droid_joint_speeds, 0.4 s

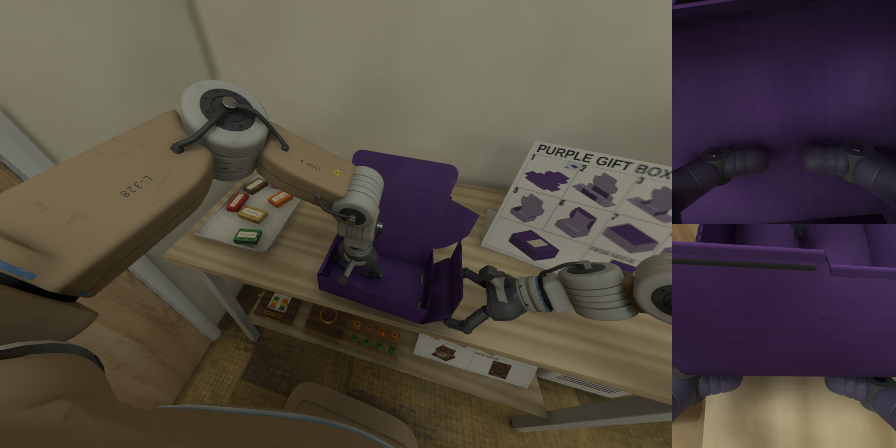R joints 76 47 -88 104 -45 9 146, 403 -122 43, 8 68 -73, 100 -5 5, 49, tips 0 -33 131, 0 33 132. L joints 103 -1 -124 86 -55 3 82, 436 81 -2, 18 -1 -98, 10 99 1, 18, tips 0 19 126, 0 -16 126. Torso joints 427. Base. Head 19 45. Camera 103 25 519, 67 24 -71, 33 -94 0

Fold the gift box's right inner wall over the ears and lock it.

[-0.02, -0.04, 0.05, 0.26, 0.11, -0.40, -0.08, 0.66, 0.000, 0.008, -0.002, 0.000, -0.014, -0.004, 0.00, 0.00, 0.00, 0.00, 0.00, 0.00, 0.00, 0.78, 0.000, 0.000, 0.000, 0.000, 0.000, 0.000, 0.000, 0.000, 0.000, 0.000, 0.00, 0.00]
